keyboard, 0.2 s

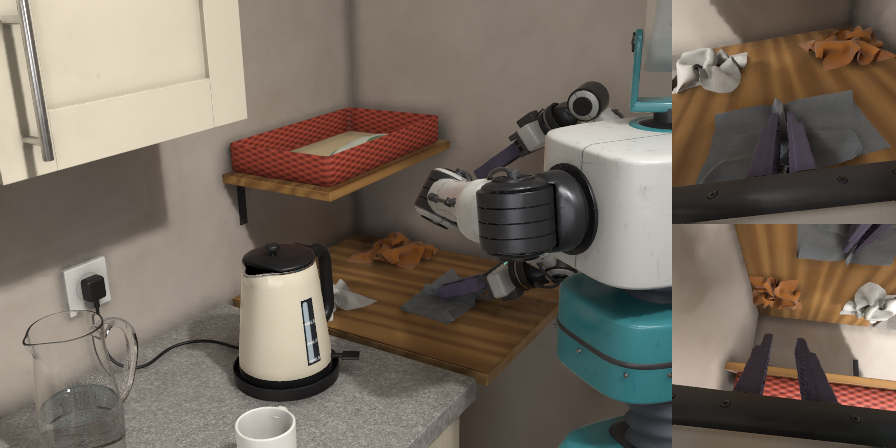R 290 424 1529, -61 62 50, -64 0 -77, 31. L 201 654 1458, -73 42 54, 60 0 80, 10. Base. Camera 672, -1 33 95, 100 4 0

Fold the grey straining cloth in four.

L> w1 x2
